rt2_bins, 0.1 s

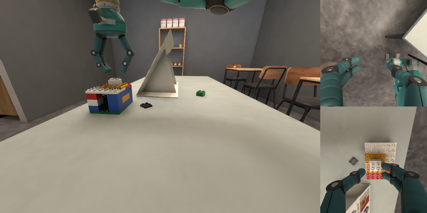R 594 -76 133, -1 1 -100, 46 89 1, 36, tips 0 -27 145, 12 26 146, -12 26 146. L 331 391 195, 0 0 -100, 0 -100 0, 60, tips 0 39 145, 12 -38 147, -12 -38 147. Base. Camera 171 -39 150, 85 -39 -35, -42 -91 0

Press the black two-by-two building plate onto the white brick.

0 125 119 128 128 128 156 204 128 126 128 128 132 128 128 132 128 128 128 128 128 128 128 133 128 128 128 128 128 128 128 128 128 128 128 128
